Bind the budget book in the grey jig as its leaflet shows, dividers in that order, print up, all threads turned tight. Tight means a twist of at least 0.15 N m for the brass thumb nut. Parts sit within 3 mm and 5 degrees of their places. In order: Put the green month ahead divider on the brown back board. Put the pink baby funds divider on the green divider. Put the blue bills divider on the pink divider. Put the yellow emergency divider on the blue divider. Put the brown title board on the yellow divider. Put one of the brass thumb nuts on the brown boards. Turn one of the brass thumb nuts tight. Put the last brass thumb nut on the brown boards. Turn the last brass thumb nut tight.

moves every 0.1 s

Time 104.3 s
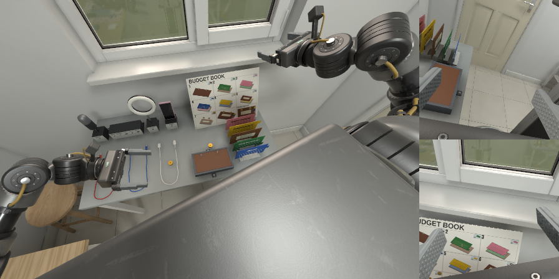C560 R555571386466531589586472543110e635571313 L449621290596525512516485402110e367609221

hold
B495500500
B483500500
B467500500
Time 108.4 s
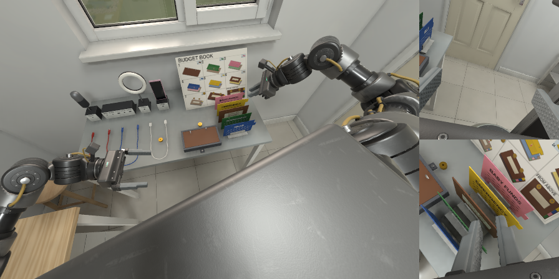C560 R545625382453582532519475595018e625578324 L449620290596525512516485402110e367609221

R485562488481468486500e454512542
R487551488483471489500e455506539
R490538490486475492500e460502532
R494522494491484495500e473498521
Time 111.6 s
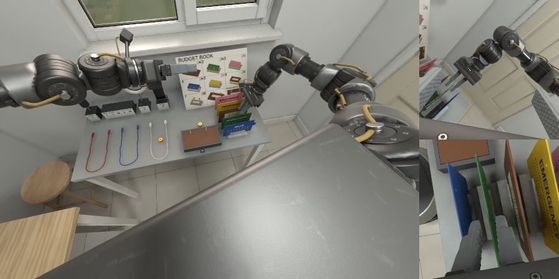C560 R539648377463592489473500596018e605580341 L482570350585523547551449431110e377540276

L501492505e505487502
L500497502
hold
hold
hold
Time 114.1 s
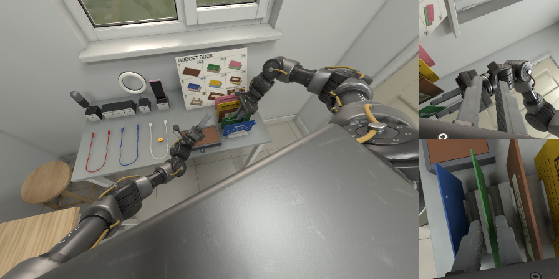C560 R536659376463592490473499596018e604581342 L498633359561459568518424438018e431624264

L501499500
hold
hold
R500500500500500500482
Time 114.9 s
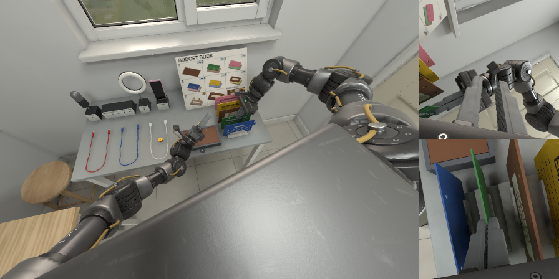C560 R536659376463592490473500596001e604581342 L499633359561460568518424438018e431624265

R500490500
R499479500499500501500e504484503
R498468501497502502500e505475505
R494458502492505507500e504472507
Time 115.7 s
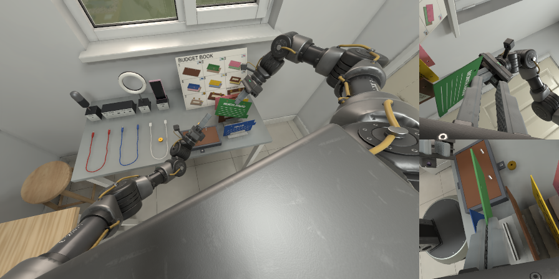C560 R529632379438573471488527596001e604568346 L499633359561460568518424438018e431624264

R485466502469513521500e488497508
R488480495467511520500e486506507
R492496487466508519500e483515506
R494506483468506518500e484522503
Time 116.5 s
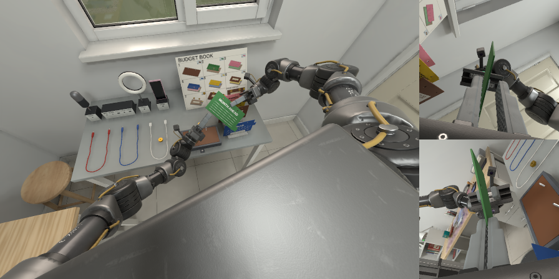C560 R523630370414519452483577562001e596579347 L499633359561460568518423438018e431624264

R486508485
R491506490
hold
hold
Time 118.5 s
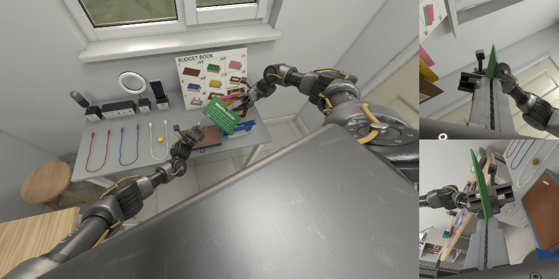C560 R519632366414519452482577562001e597584344 L498633359561459568517423438002e432624264

hold
hold
R500499500500500500500
hold
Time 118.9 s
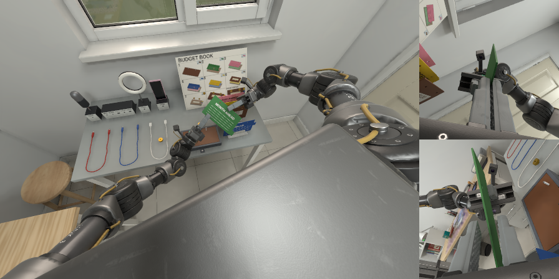C560 R519632366414518452482577562022e598584344 L498633359561459568518423438002e432624264

hold
R506498503
R517496509
R521495512
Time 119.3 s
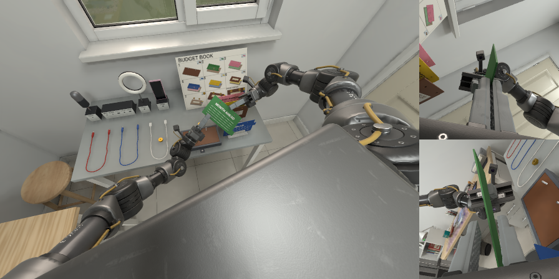C560 R523632368414518452482577562022e597582345 L498633359561459568518423438002e432624264

R514497508 Le501497503
hold
R507499506504500498500 L496501498497498499500
R520497519512499494500 L488504494492494497500
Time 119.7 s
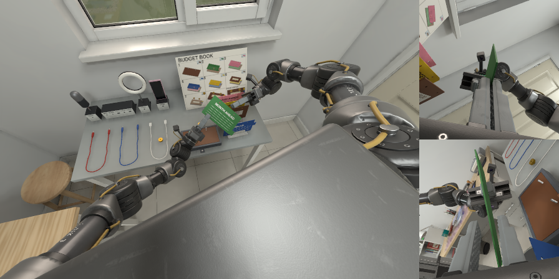C560 R526631370414521453483575564022e596579347 L498634359559460570518422440002e431624265

R528496533522498490500 L477509487485487494500
R525498542529495487500 L465514480478480491500e460511472
R517504545532493485500 L459519476473476489500
R508509546533491483500 L459523476472474488500
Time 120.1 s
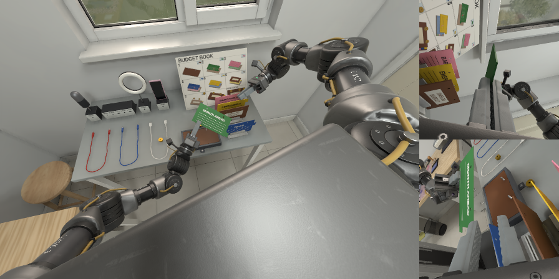C560 R534631384421546459488554583022e593565352 L487638353539475588520409465002e418628256

R502515546532490482500 L465529480473472487500
R497519544531488482500 L473535484475471487500
R494522541529488481500 L481541487477470487500
R492522538527487481500 L488546489479470487500e562517482
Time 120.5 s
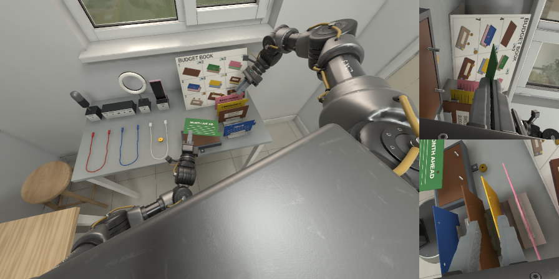C560 R534637400440575474483520596022e583557357 L476651346502503600509400503002e425636243

R491519530523489484500 L494543490483474489500e559510489
R493514521516492489500 L497533494489483493500e541504497
R496509512510496493500 L499521497495491497500e520500502
L500512499e507498505
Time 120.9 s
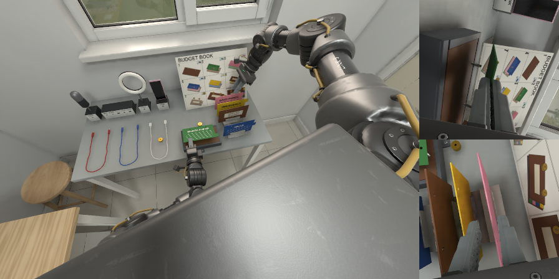C560 R532643409455588487473501596022e575555359 L474664343479521596496402520002e441638241

L500505500e501497505
R499500500500500500500
hold
L500500500
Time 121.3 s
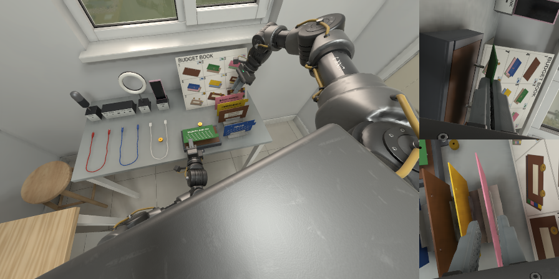C560 R532643410456589488473500596022e575555359 L474666343478521595496402520002e441638242

hold
hold
Le495497507
Le492494514
Le490491518
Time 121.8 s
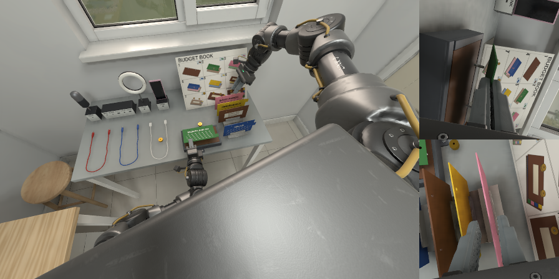C560 R531643410456589488473500596022e575555359 L474665343478520595496402520002e440637245

Le492491518
R498503499 L501500500e494491516
R496508498 L501502500e497494512
R492515497 L501504500500500499500e500497506
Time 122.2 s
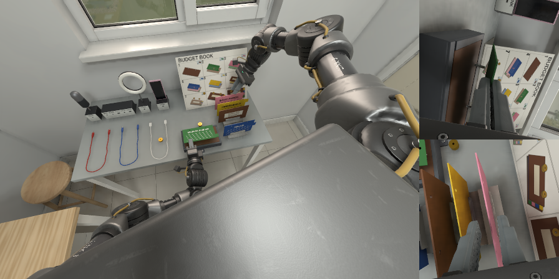C560 R531645409456589488473500596022e575556359 L474666343478520595496402520002e438634251

R489522496 L501506499
R488523496 L501508499
R491518497 L501510499
R495510499 L501509500
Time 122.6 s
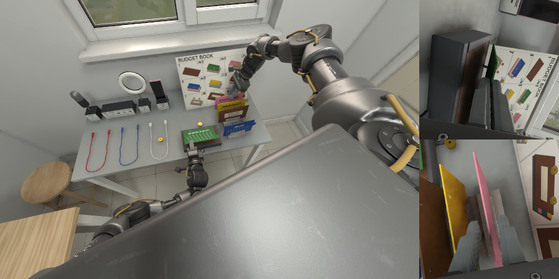C560 R527652408456589488473500596022e572561359 L474669343478521595495402520002e439634250

L500507500e503499501
R499501499 L500504500e501498503
L499502500
hold
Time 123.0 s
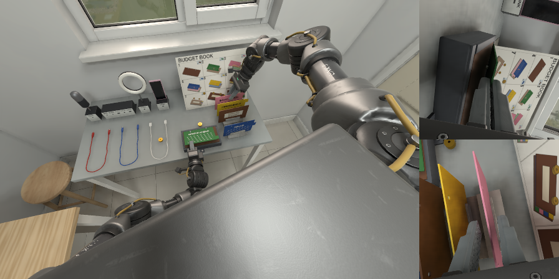C560 R526653408456589488473500596022e572562359 L474671343478521595495402520002e440634251

hold
hold
R500500500500500500478 L500500500500500500516
hold
R500500500
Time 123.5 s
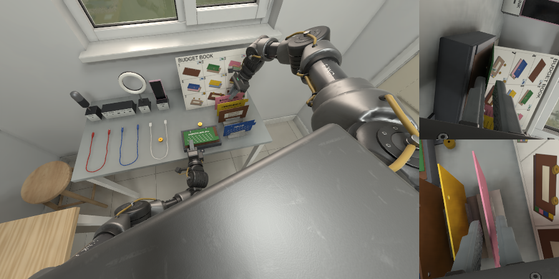C560 R527653408456589488473500596011e571562359 L474671343478521595495402520017e440634251

hold
hold
hold
R500498500 L500500498
R500491500 L501500494
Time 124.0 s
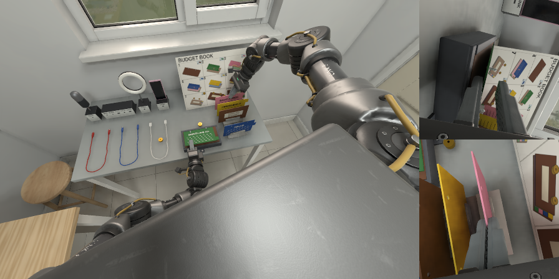C560 R527653408456589488473500596001e572562359 L474671343478521595495402520018e440634251

R500482499 L502500489
R499468498499501501500 L504499483
R499455496498502502500 L505497480e501508483
R497442491495503504500e520472496 L506487481501501501500e498510480
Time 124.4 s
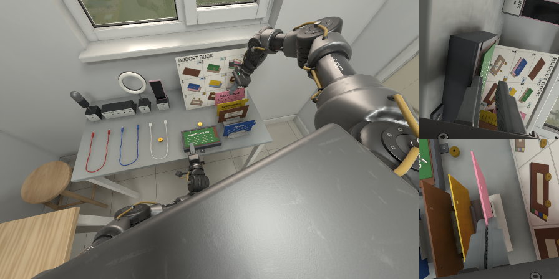C560 R526643408455589487474501597001e575555358 L476671338478521595495402520018e440636247

R496435486492505507500 L506476486503504502500e492509480
R495438480488507511500 L510467498509513506500e479505486
R496447475483509514500 L515464510515522510500e468499497
R498465468477511517500 L521464522521527512500
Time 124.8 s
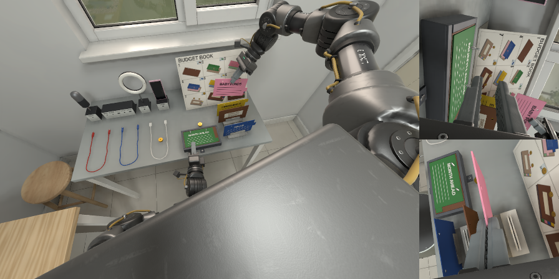C560 R525620401444580480482511598001e586547356 L480660336491511599504401511018e433638242

R499480463472513519500 L525463529524528513500
R501498460469512520500 L528464532525528513500
R502509460467511521500 L528465533525528513500
R502520461466509520500 L528465533525528513500
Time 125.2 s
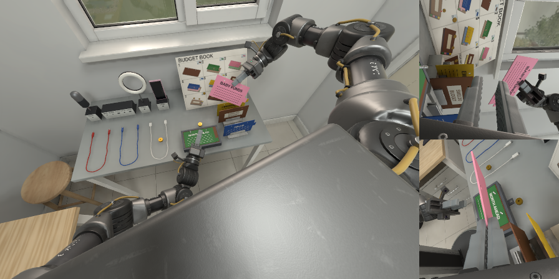C560 R525616389425558467490539592001e598557350 L488648345522485596517403481018e425631253

R500527463466508519500 L526466532525526513500
R498530466469506517500 L523469528523523511500
R496528469474505514500 L518475522520519509500
R490522473484503509500 L510484513513512505500
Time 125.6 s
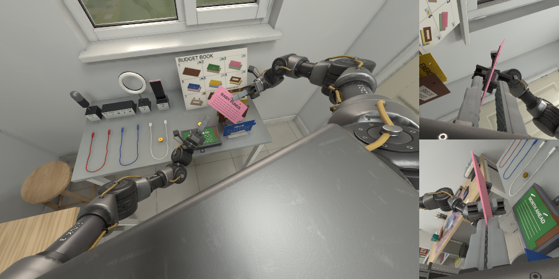C560 R524627374412519457484573566001e602576344 L498635358557462573519420443018e430623266

R486516476493501504500 L504493505506506502500
R484510481
R487507486
R493504493
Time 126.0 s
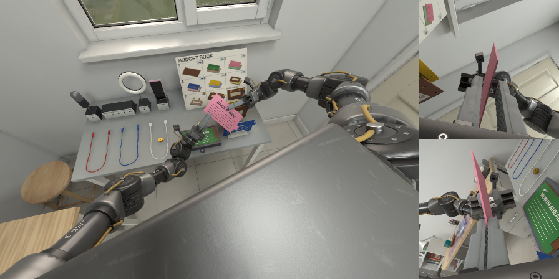C560 R520632367411514457482577562001e604584341 L499633359561459568518423438018e434622268

L500500500
hold
hold
hold
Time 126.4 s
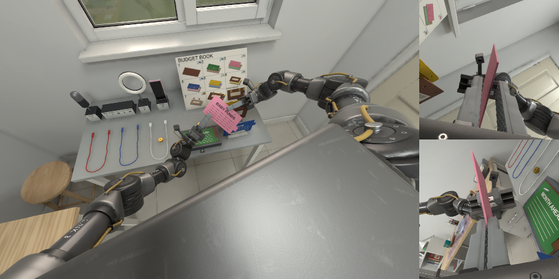C560 R519632366411514457482577562001e604584340 L499633359561459568518423438018e434622268

hold
L500500500500500500483
hold
hold
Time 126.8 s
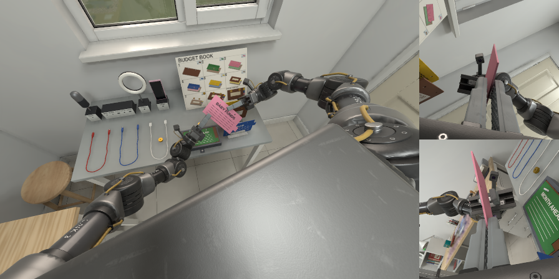C560 R519632366411514457482576562001e604584340 L499633359561459568518423438002e434622268

hold
hold
hold
R500500499500500501521
hold
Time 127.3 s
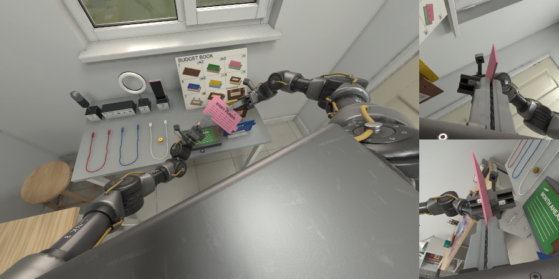C560 R519632366411514457482577562001e604585340 L499633359561459568518423438002e434622268

hold
R499499500500500500500
hold
hold
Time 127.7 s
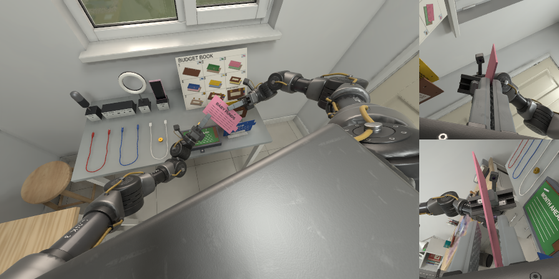C560 R519632366411514457482576562022e604585340 L499633359561460568518423438002e434622268

R507499503
R519497508
R530497513505499497500 L495501498498497499500
R535497513513498492500 L487503494493493497500
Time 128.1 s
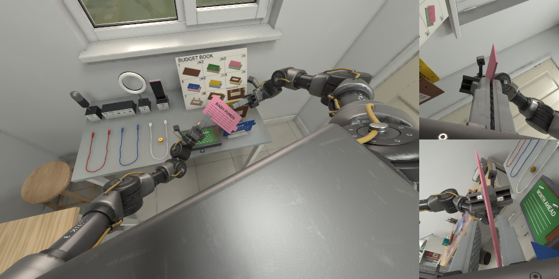C560 R526632369411517457483575564022e604581341 L498634359559460570519422440002e433622267

R534499511521496487500 L474507489485487494500e457501491
R532502508528495483500 L461511482478481491500e448503483
R528508505531493481500 L454517477473476489500e455508475
R524514502531491480500 L456522476472474488500
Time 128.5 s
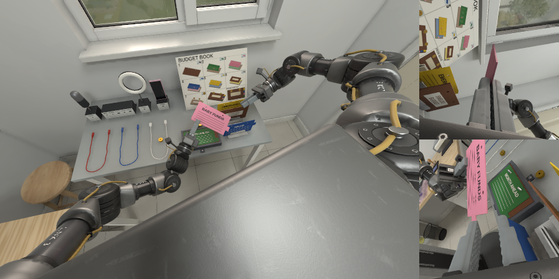C560 R537632373419545462491554584022e611567341 L486637354539474589520409465002e417623262

R518521498530489478500 L466529479473472487500
R514526496529488478500 L476537483475470486500
R509528492528486477500 L487544485477470486500
R505529488527485477500 L494547485479470487500
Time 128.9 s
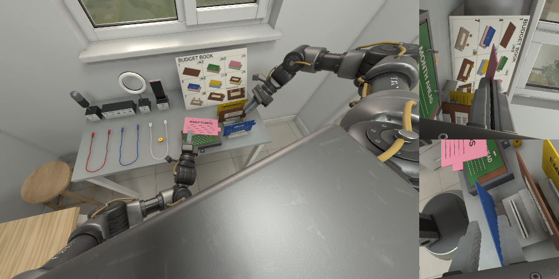C560 R543643371445580477485518597022e615561339 L475653346497507600507400507002e422632250

R501527486524485478500 L498544487483475489500
R499522488518488483500 L500534491489483493500
R498514492511492488500 L499522496495491496500
R498507496 L499512499e510500500
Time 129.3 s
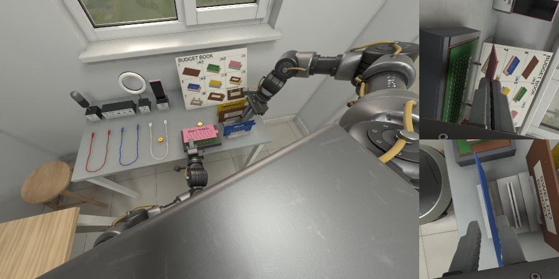C560 R543650366465593490473500596022e613561340 L474664343478521595495402520002e439637244

R499502499502499498500 L500506500e502499503
hold
hold
hold
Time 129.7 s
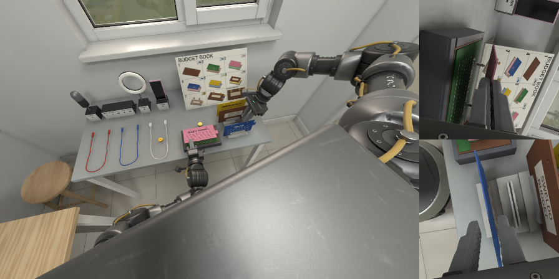C560 R543650366465593490473500596022e613561340 L475665343478521595495402520002e440637245

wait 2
Le498497505
Le496495510
L500500500e495493513
R498505499 L500502500e497496507
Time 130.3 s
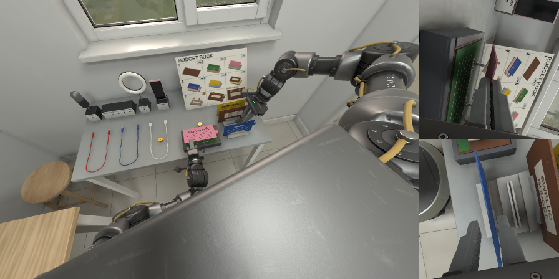C560 R543651366465593490473500596022e613561340 L475665343478521595495402520002e439635248

R495511498 L499502500e500500501
R493519497 L500504500e501502496
R490523497500501500500 L500506500
R491522497 L500508500499500500500
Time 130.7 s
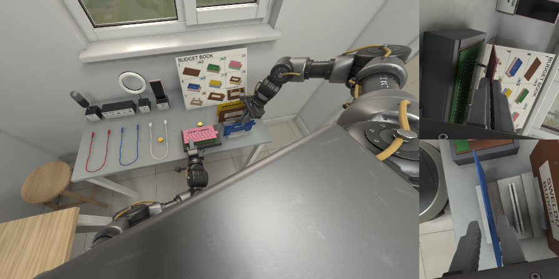C560 R540656365465593490473500596022e611564342 L475667343478521595495402520002e439635248

R493517498 L500509500e501499501
R497509498 L499509499e500498504
L499506500e500497505
Le500498503
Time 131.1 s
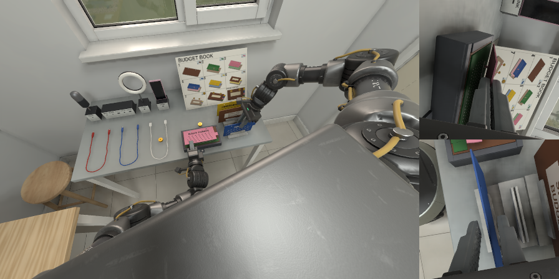C560 R539661365465593490473500596022e609567343 L474670342478521595495402521002e440635249

hold
R500500500
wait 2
R500500500500500499478 L500500500500500500518
hold
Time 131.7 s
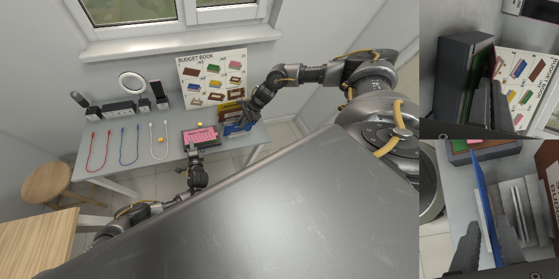C560 R539661365466593491474500596022e609567343 L474670343478521595495402521002e440635249

hold
hold
hold
hold
L500500497
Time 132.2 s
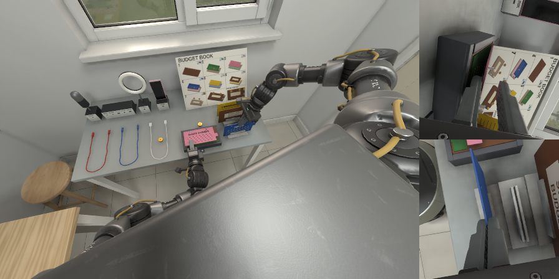C560 R539661365466594491474500596001e608567343 L474670343478521595495402521020e440635249

L501500493
R500497500 L503500487
R500490500 L504500482e501507487
R499481500499500501500 L505495480501501501500e500509482
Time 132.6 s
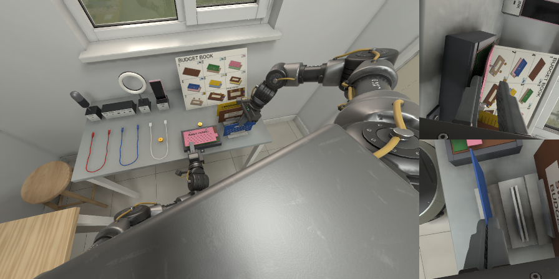C560 R539660365466594490474500596001e609566343 L476670338478522595495402521020e440636246

R498470500498501502500 L506483482502503501500e496509480
R496464502493504506500 L508471490505507503500e488507481
R492464506485509513500 L512464504512516507500e476504488
R489468510477513519500 L518462517518524511500e466497504
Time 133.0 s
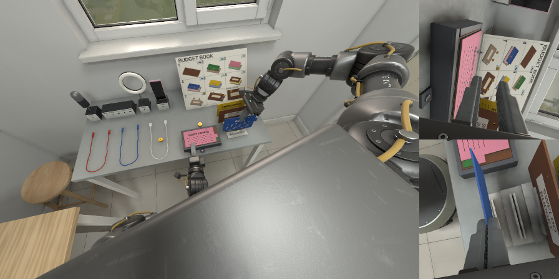C560 R537648366458590484478507597001e611562342 L479662335486515598501401515020e436639240

R487471513472514521500 L523462527523529513500
R485472513470513521500 L526463532524529513500
R484472513468512521500 L526464534525529513500
R485473511467511520500 L527464533525528513500
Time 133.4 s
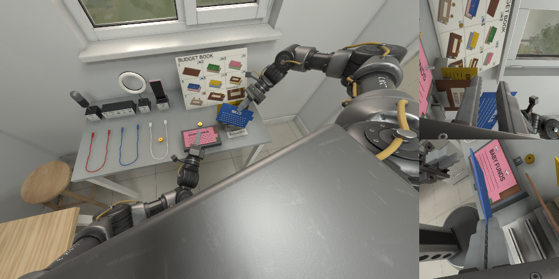C560 R532637370433565464489540591001e608564343 L488647346522486596517403482020e424633250

R485475509467510520500 L527465532526528513500
R484481504468507518500 L525469530525526512500
R484488499472505515500 L521475525522521509500
R483496493479503511500 L515483517517515506500
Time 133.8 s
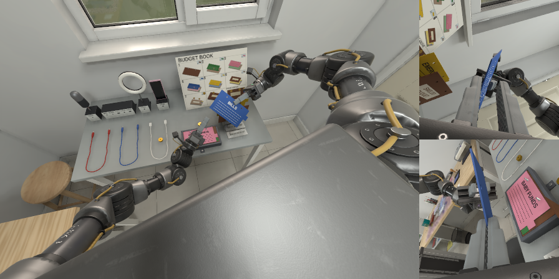C560 R526629373417529452485571569001e598571348 L497635357555463575520418446020e428624264

R483503485489502506500 L508491508509508503500
R483507481496500503500 L503496502
R486507484
R490506490500500500500
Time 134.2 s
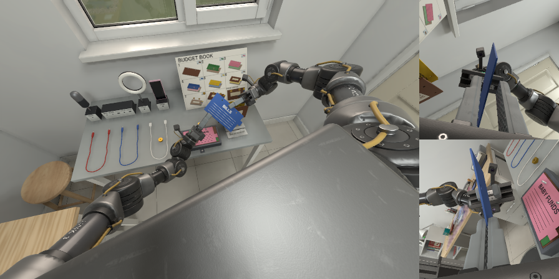C560 R521631368415520451482577562001e598579346 L499633359561459568518423438020e433622267

R495504495
hold
hold
hold
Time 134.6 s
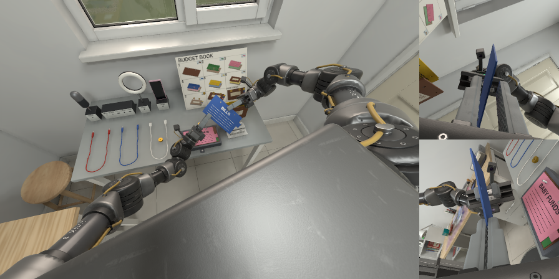C560 R519632366415520451482577562001e599580345 L499633359561459568518423438020e433622267

hold
hold
L500500500500500500481
hold
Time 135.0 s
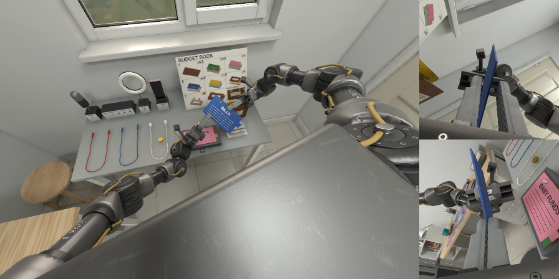C560 R519632366415520451482577562001e599580345 L499633359561459568518423438016e433622267

hold
hold
hold
hold
R500499500500500500521
